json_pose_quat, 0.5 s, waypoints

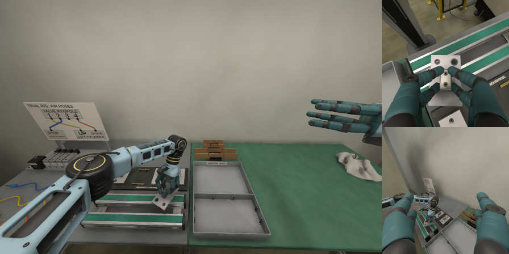R 467 -291 1385, 57 82 -7, 80 -57 -18, 112, tips 19 -66 131, 19 66 131, -19 66 131, -19 -66 131. L 479 145 981, -48 20 -86, 40 92 -1, 5, tips 18 11 128, 19 -10 129, -19 -15 130, -19 16 130. Base. Camera 145 5 1516, 86 7 -51, 8 -100 0
{"right": {"position": [0.467, -0.291, 1.385], "rotation": [0.369, -0.677, -0.277, -0.573], "gripper": 0.112, "thumb": [0.019, -0.066, 0.131], "index": [0.019, 0.066, 0.131], "middle": [-0.019, 0.066, 0.131], "ring": [-0.019, -0.066, 0.131]}, "left": {"position": [0.479, 0.145, 0.981], "rotation": [0.262, -0.197, -0.943, -0.050], "gripper": 0.005, "thumb": [0.018, 0.011, 0.128], "index": [0.019, -0.010, 0.129], "middle": [-0.019, -0.015, 0.130], "ring": [-0.019, 0.016, 0.130]}, "base": [0.000, 0.000, 0.000]}

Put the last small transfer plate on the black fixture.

{"right": {"position": [0.467, -0.290, 1.386]}, "left": {"position": [0.516, 0.196, 0.990], "rotation": [0.227, -0.503, -0.822, -0.139], "gripper": 0.000, "thumb": [0.019, -0.005, 0.120], "index": [0.019, 0.018, 0.111], "middle": [-0.019, 0.017, 0.110], "ring": [-0.019, -0.016, 0.112]}}
